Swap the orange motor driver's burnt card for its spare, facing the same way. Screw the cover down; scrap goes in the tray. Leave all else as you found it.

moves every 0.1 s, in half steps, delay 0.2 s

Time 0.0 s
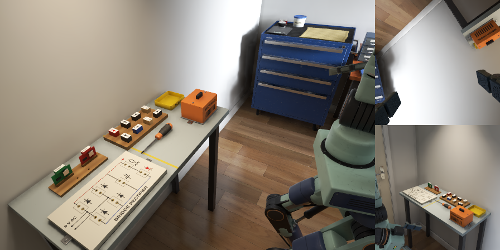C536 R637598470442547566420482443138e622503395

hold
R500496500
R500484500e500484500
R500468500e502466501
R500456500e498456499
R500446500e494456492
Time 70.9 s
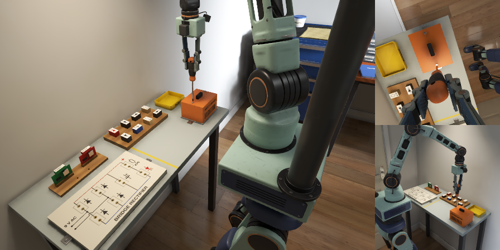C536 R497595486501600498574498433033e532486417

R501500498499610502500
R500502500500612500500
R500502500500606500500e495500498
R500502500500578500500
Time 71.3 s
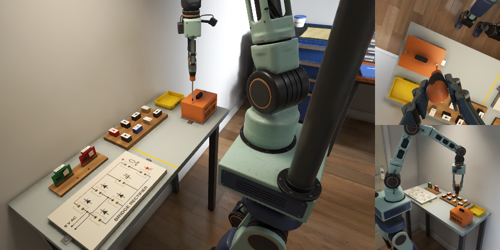C536 R497595486499600498490498400033e528486414

R502502501499548502500
R498510499499522502500
R500516500500506500500
R500512500
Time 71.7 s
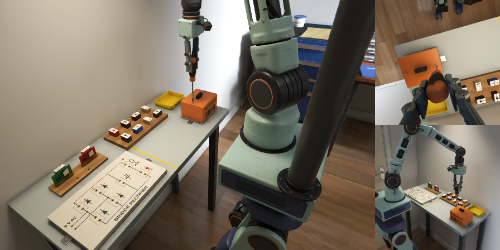C536 R497595486498600499443498418033e528486414

hold
hold
R502504501
R502496501
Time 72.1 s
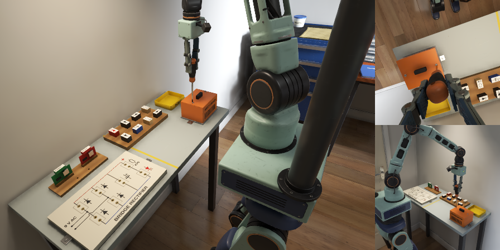C536 R496596486498600499442498419033e528486414

R502494501
R502496501
R502502501
R502508501
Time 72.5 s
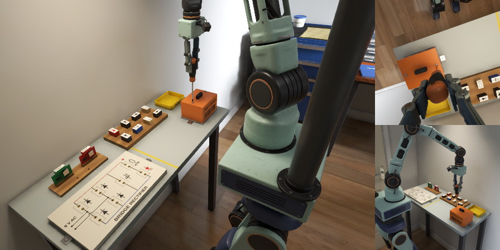C536 R497595486499600499442498418033e528486414

R500510500
R500510500
hold
hold
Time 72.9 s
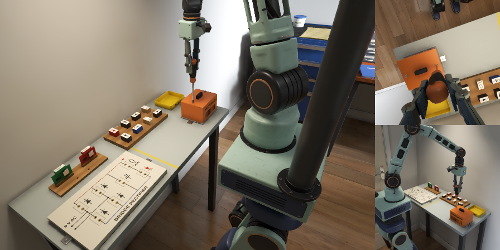C536 R497597486499600499442498418033e528486415

R500506500501458498500
R500506500501414498500
R500506500501394498500
R502506501501394498500
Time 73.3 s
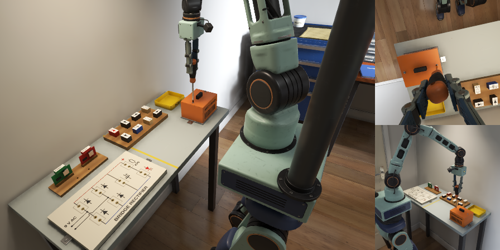C536 R497597486499600499469498405033e528486415

R502506501501394498500
R502506501501394498500
R502506501501394498500
R500506500501394498500
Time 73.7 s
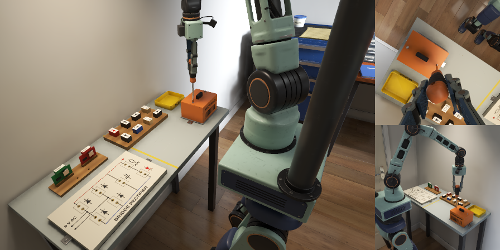C536 R497597486500600498537498407033e530486416

R500506500501394498500e516502509
R500506500501394498500
R502506501501394498500
R502506501501392498500
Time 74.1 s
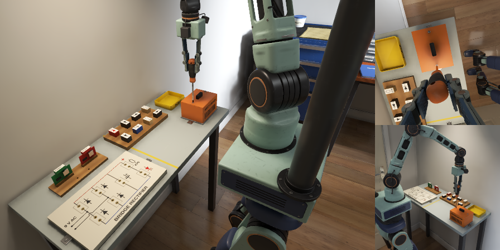C536 R497597486501600499592499460033e533486418

R502506501501392498500
R500506500501394498500
R500506500502394496500
R502506501502394496500e518500508
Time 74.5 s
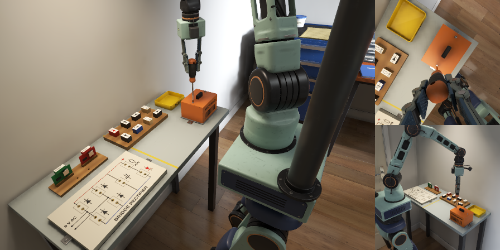C536 R497597486501600500589499546033e536486419

R502506501501394498500
R504506502501394498500
R502506501502394496500
R502506501502394496500
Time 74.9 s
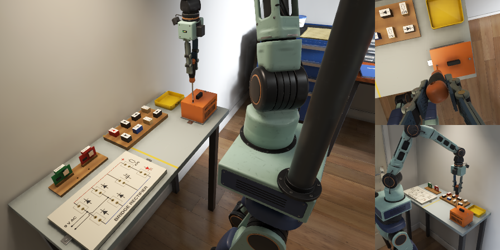C536 R497597486500600501531499595033e540486420

R501506503502394496500
R501506503503394499500
R502506501503392499500e526506511
R502506501503402499500
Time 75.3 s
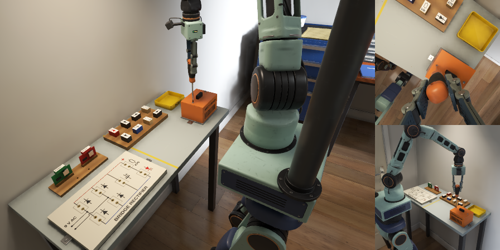C536 R497596486500600501454499589033e543487422

R501498503503438499500
R499488502502484501500
R499486502502542501500
R500492500500586500500
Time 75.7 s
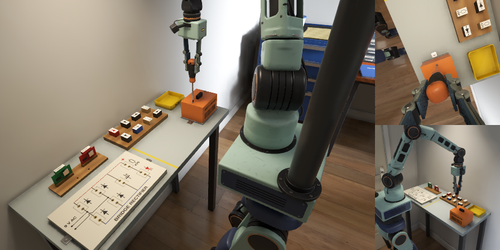C536 R497596486499600501420499560033e547488423

R498498499500606500500
R500500500500610500500
R501500498499612502500
R500498500499610502500
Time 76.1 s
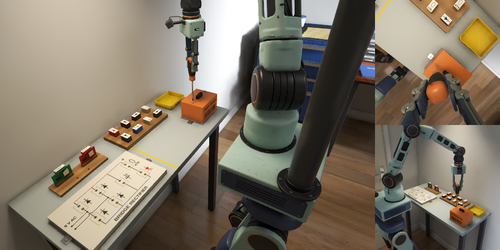C536 R497595486501600502480498598033e542486420

R500498500499610502500
R500500500499610502500
R500500500499612502500e489500500
R500500500500612500500
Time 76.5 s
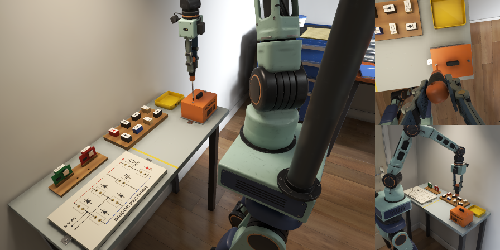C536 R497595486501600501550498587033e539486419

R500500500500610500500
R498500499499610502500
R500500500499610502500
R502500501499610502500
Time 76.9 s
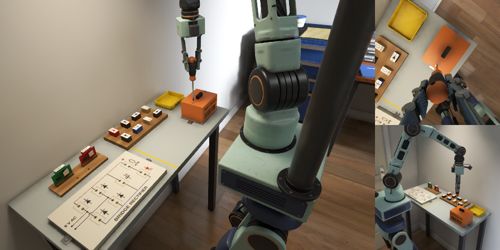C536 R497595486502600500599498510033e535486418

R500498500500610500500
R500498500500612500500
R500500500500612500500
R500500500501610503500e495500496
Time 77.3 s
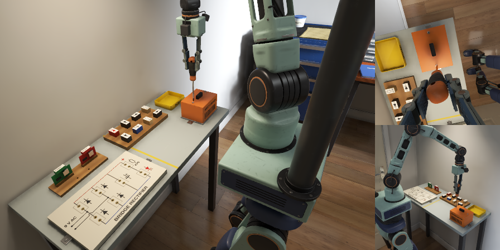C536 R497595486501600498574498433033e532486417

R500500500501610503500
R501500498499610502500
R498500499499610502500
R500502500500606500500
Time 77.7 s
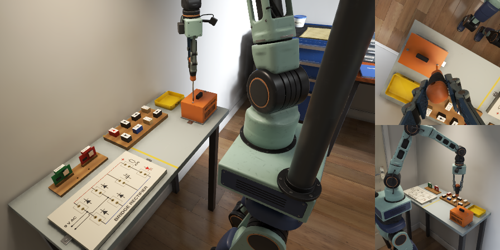C536 R497595486499600498511499401033e531486416

R500502500500578500500
R500504500500546500500
R500510500500522500500
R500514500
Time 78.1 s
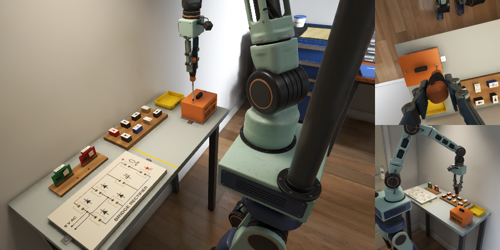C536 R497595486499600499444499417033e528486414

R500510500
hold
hold
R500506500500456500500
R500506500501412498500
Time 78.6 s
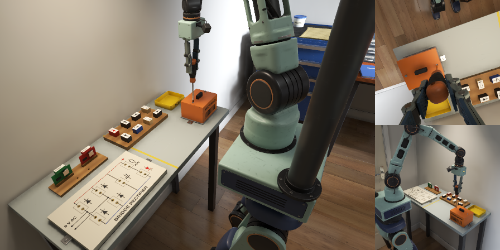C536 R497597486499600499442499419033e528486415

R500506500501394498500
R502506501499394497500e516502514
R502506501499392497500
R502506501501394498500
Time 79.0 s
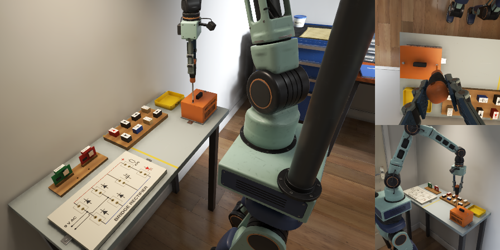C536 R497596486500600499499499400033e530486416

R502506501501394498500
R502506501501394498500
R502506501501392498500
R502506501501392498500
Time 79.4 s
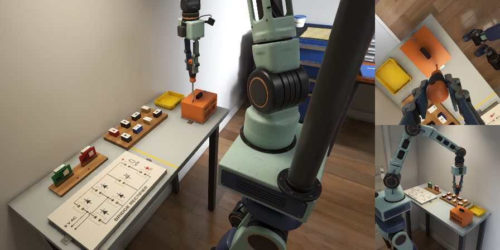C536 R497596486501600499562499421033e532486417

R500506500501392498500
R500506500501392498500e517502510
R502506501501394498500
R502506501501394498500
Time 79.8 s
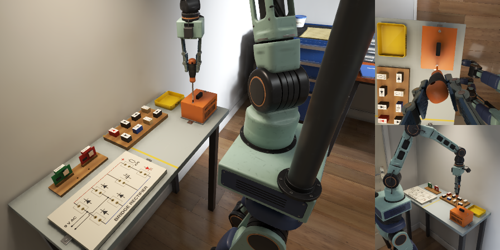C536 R497596486501600500599499489033e534486418

R502506501501394498500
R502506501502392496500
R502506501502394496500
R502506501502392496500
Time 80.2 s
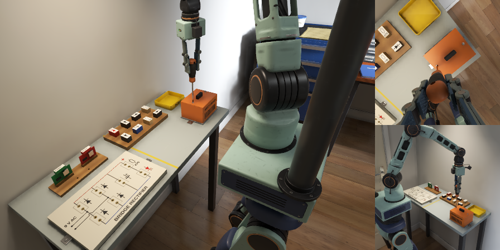C536 R497596486501600501572499569033e539486419

R502506501501392498500e521504512
R503506503501394498500
R503506503501394498500
R501506503503394497500
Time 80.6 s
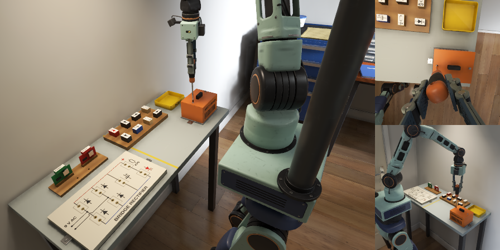C536 R497596486500600501501499600033e543487421

R502506501503394497500
R501506503503400499500
R501498503503436499500
R499488502502484501500
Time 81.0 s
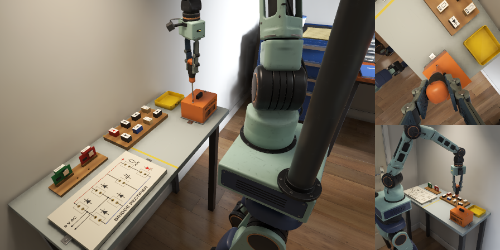C536 R497596486499600501431499572033e546488423

R500486500502542501500
R500492500502586501500e488494488
R500498500500606500500
R500500500499610502500
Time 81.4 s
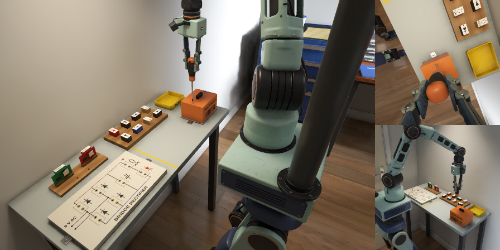C536 R497595486499600502434498575033e546487421

R498498499499612502500
R500498500499612502500
R500500500499612502500
R500500500499610502500
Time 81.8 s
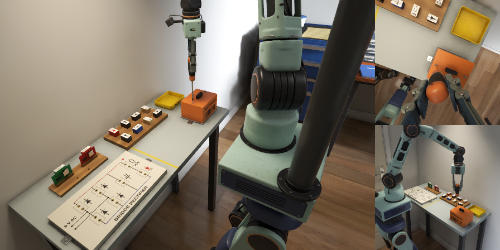C536 R497594486501600502511498599033e541486419

R500500500500610500500
R500500500500612500500
R500500500499612502500
R500498500499610502500e494500499
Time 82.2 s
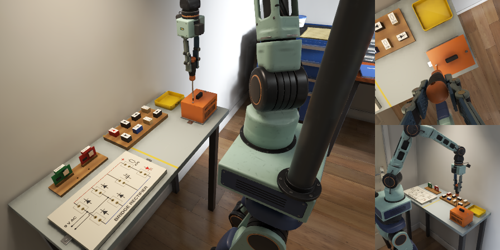C536 R497595486502600501574498567033e538486418

R502500501499610502500
R500500500499612502500
R498500499499612502500
R500498500500610500500
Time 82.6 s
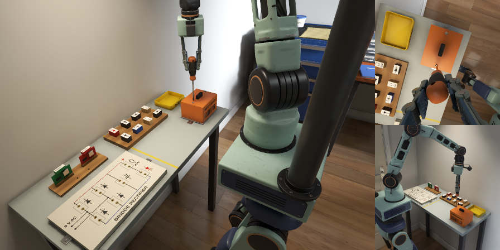C536 R497595486501600499598498479033e535486418

R500500500500612500500
R500500500499610502500
R500500500499610502500
R500500500500610500500
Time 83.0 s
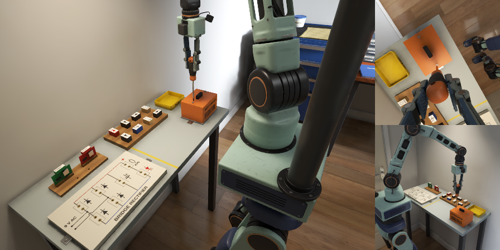C536 R497595486501600498550498413033e532486416

R500500500500610500500
R500500500502604501500e496498494
R501502498502580501500
R501504498500548500500
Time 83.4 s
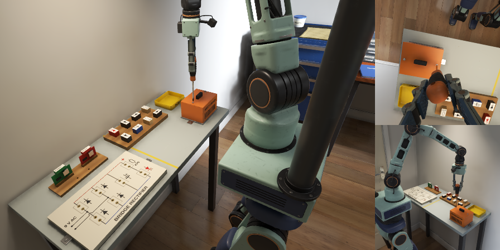C536 R497595486499600498470498405033e530486415

R498510499499522502500
R499514502
R502512501500500500500
hold
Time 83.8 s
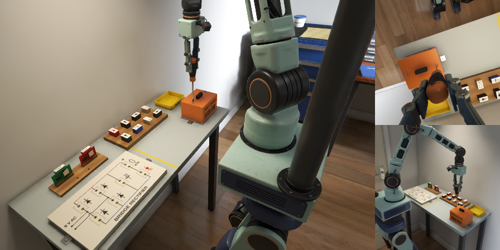C536 R497596486499600499442498419033e529486415

hold
R500506500499456497500
R500506500501412498500
R500506500501396498500
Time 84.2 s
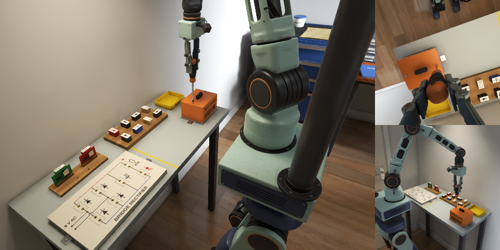C536 R497596486498600499442498419033e529486415

R502506501501394498500
R502506501501394498500
R502506501501394498500
R502506501501394498500
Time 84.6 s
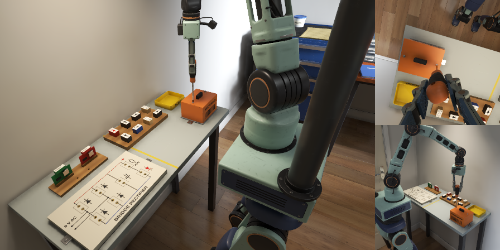C536 R497596486500600498518498402033e531486417

R502506501501394498500e517502512
R502506501501394498500
R502506501501394498500
R500506500501394498500
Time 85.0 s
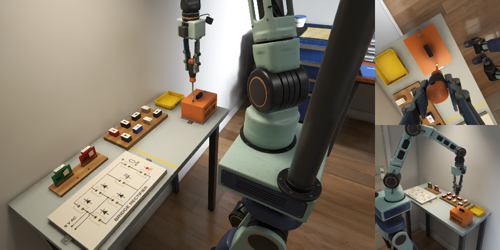C536 R497596486501600499582499443033e534486419

R500506500501394498500
R502506501501392498500
R502506501501394498500
R502506501501394498500
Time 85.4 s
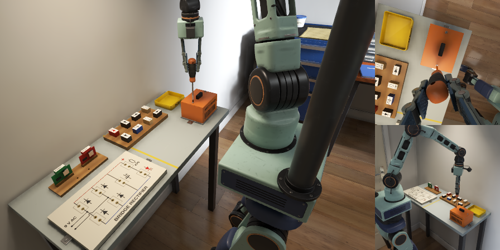C536 R497596486501600500598499518033e537486419

R502506501501392498500e520504509
R502506501501392498500
R502506501501394498500
R502506501503394499500
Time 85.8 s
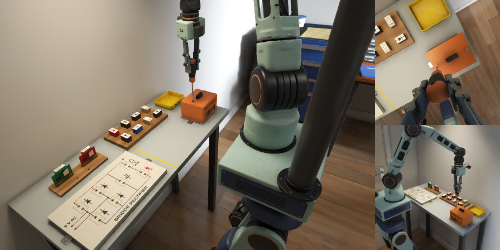C536 R497596486501600501557499582033e540487421

R499506502503394499500
R499506502503394497500e522506514
R499506502503394499500
R501506503503392499500
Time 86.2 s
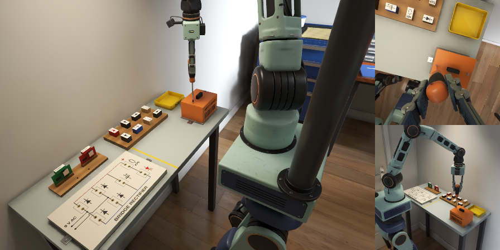C536 R497596486500600501492499600033e543487421

R501506503502400501500
R501498503502436501500
R501488503502484501500
R499486502502542501500
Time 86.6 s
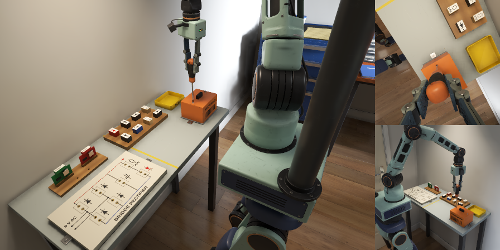C536 R497596486499600501421499562033e549488425

R498492499500586500500
R500498500500606500500
R500500500500610500500
R500498500499612502500
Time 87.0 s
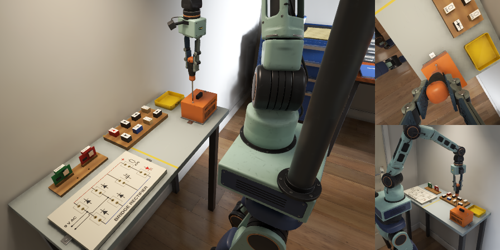C536 R497594486499600501451498587033e545487421

R500498500499610502500
R500500500499610502500e486500496
R500500500500612500500
R500500500500610500500
